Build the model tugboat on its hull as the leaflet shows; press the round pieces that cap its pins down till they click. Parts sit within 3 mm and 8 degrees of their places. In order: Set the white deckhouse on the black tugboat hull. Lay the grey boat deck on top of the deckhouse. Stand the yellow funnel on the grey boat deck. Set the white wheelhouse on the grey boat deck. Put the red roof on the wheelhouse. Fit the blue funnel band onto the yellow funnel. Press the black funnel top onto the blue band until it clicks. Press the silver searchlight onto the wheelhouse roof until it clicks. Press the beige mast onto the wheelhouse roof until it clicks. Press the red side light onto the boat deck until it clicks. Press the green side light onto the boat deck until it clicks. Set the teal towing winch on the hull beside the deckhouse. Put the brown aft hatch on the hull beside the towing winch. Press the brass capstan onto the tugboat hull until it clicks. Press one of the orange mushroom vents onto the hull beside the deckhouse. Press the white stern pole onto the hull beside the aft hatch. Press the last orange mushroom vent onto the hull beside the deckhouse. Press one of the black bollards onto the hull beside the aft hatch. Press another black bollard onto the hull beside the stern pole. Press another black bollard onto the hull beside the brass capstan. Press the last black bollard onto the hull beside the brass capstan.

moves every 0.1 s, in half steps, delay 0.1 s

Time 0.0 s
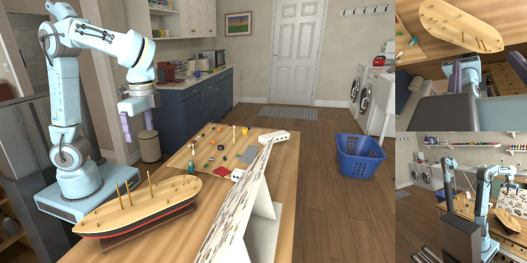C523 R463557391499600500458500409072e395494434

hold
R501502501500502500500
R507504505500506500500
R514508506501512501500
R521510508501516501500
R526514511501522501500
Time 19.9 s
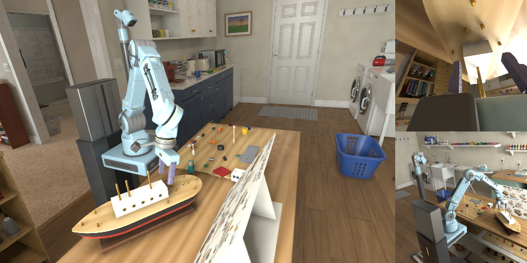C523 R464603408480597489553501415063e447509476

R571482571503486495500
R576490574504486496500
R578496575504486496509
R578500575503484495500
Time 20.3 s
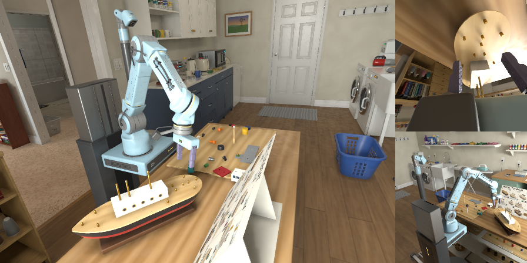C523 R480599423484598489561501421063e448505485

R576504577503484495500
R576508577506484495500
R578512575506484495500e528506526
R576516574504484496500
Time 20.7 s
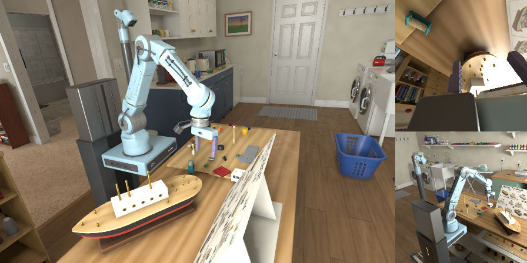C523 R497600440489599490571501429072e451505491

R575518575504486496500
R574522574504486496500
R574524574504484496500
R575526575506484495500
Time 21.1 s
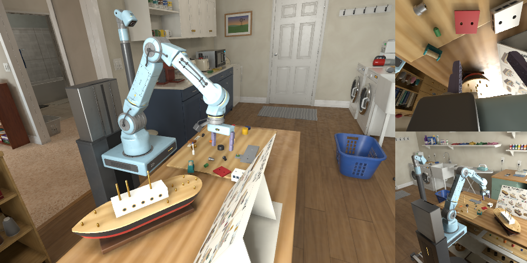C523 R513605456493599492578501438072e459507496

R574530574506486495500
R571534571504486496500
R571536571504486496500
R570542569504486496500
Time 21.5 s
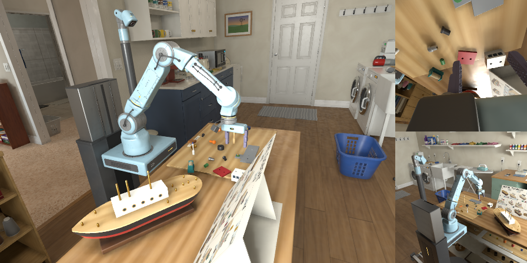C523 R529611472497600495585500447072e468512498

R566544565504486496500
R557546559504488496500
R548546551503490497500
R535542533503494497500
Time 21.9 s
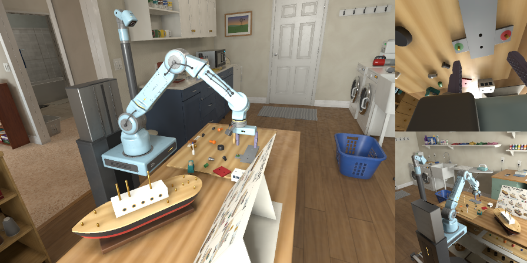C523 R543621485499600498590500455072e478520501

R523536523501496499500
R512528511501498499500
R504520504
R500510500500500500500
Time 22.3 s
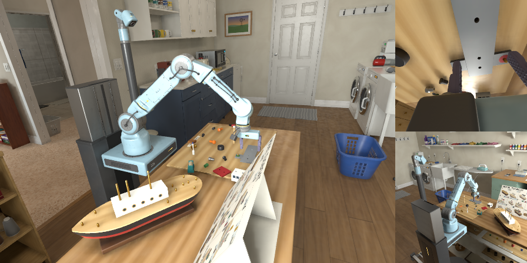C523 R548628490500600500591499458072e484526502

hold
hold
hold
hold
R501506499
